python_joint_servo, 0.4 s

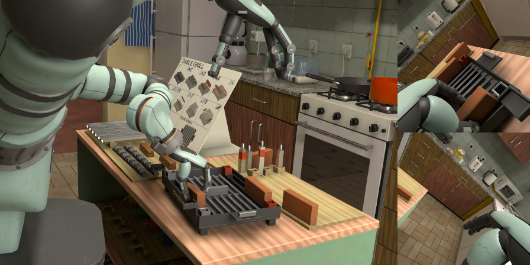R joints 143 96 -90 127 -108 104 -152, 369 -236 1253, 0 0 -100, 100 0 0, 81, tips 13 -10 103, 18 89 104, 3 90 105. L joints 73 44 -72 137 83 -127 153, 378 64 940, 0 -9 -100, -100 -9 0, 14, tips 13 -27 105, 18 -53 105, 4 -53 106. Torso joints 249. Base. Camera 138 -845 1340, 25 93 -27, 97 -25 4
right.servo_j([2.503, 1.671, -1.577, 2.219, -1.891, 1.812, -2.646])
right.gripper.move(0.081)
right.move_thumb(0.013, -0.010, 0.103)
right.move_index(0.018, 0.089, 0.104)
right.move_middle(0.003, 0.090, 0.105)
left.servo_j([1.273, 0.774, -1.258, 2.399, 1.456, -2.211, 2.670])
left.gripper.move(0.014)
left.move_thumb(0.013, -0.027, 0.105)
left.move_index(0.018, -0.053, 0.105)
left.move_middle(0.004, -0.053, 0.106)
torso.move(0.249)
base.move(0.000, 0.000, 0.000)

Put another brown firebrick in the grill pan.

left.servo_j([1.256, 0.792, -1.248, 2.411, 1.438, -2.191, 2.654])
left.gripper.move(0.000)
left.move_thumb(0.014, -0.039, 0.102)
left.move_index(0.018, -0.047, 0.103)
left.move_middle(0.004, -0.049, 0.104)
